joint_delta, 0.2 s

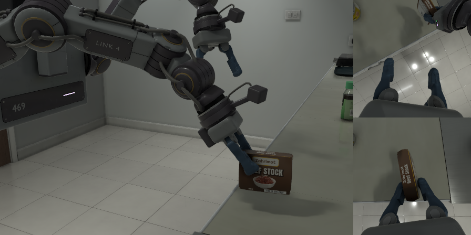R joints 120 -8 35 59 33 -19 -17, 601 -48 93, 59 8 -80, 16 -99 2, 23. L joints 147 11 42 83 40 -45 -52, 482 101 222, 31 -20 -93, -67 -74 -7, 72. Torso joints 416. Base. Camera 766 -652 342, -44 86 -26, 89 45 -1

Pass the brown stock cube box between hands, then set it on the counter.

R534527492542441502421497 L487510494495453525440500 B500500500
